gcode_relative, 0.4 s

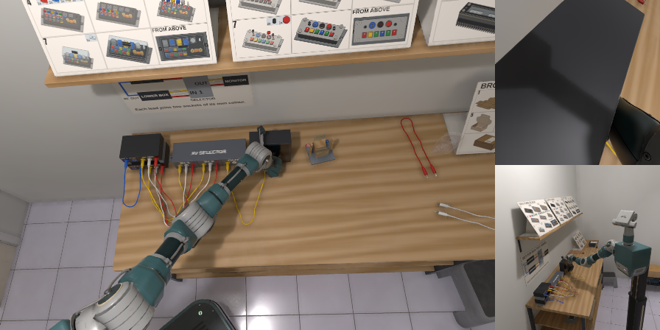R 318 -738 20, 40 24 -89, -53 -73 -43, 7, tips 16 30 106, 18 61 108, 6 45 64, -10 43 57, -22 41 52. Base. Camera -162 -434 1276, 38 -18 -91, -61 -79 -10

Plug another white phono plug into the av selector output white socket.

G91 G1 X-10.7 Y0.5 Z14.7 A0.0 B0.0 C0.0 S11.7
M100 (thumb) 1.0 2.1 1.0
M100 (index) 0.0 -1.0 0.2
M100 (middle) 0.0 -0.4 6.5
M100 (ring) 0.1 0.3 4.8
M100 (little) 1.0 -0.6 4.5
